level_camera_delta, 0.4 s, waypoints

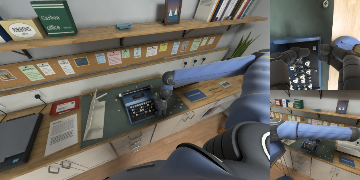R 196 717 458, -2 100 9, 25 10 -96, 22, tips 0 -26 158, 15 19 160, -15 19 160. Base. Head -20 45. Camera 798, 0 71 70, 100 0 0

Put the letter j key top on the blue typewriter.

R501500500500500500494t500506499i500497499m500498499 B500500500 E500500
